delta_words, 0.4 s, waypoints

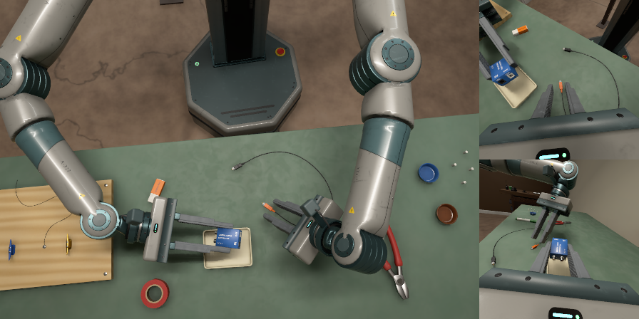R -37 753 18, 95 28 -12, -11 -2 -99, 39. L 76 800 81, -47 82 33, 59 1 81, 30. Camera 1692, -1 97 25, 100 1 0

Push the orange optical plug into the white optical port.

R right 0 close 10 L left 6 down 23 away 9 tipaway 0
